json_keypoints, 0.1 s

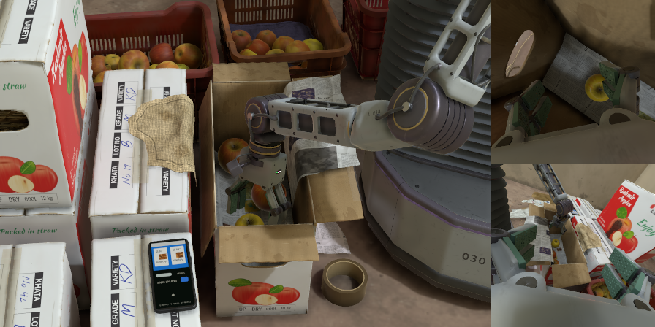R 502 -94 518, 3 94 -34, 99 2 13, 112. L 445 367 192, -1 31 -95, 95 -28 -10, 91. Camera 60 1478 1427, 25 -69 -68, -93 -36 1
{"right": {"points": [499.1, -206.9, 558.8, 437.1, -95.4, 509.0, 567.8, -92.9, 526.5]}, "left": {"points": [446.9, 330.2, 306.4, 498.3, 351.2, 186.3, 392.5, 382.7, 197.9]}}

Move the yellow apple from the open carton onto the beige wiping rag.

{"right": {"points": [499.0, -206.7, 558.8, 437.0, -95.2, 509.0, 567.8, -92.8, 526.6]}, "left": {"points": [450.5, 324.0, 297.9, 501.8, 345.0, 177.9, 396.1, 376.5, 189.5]}}
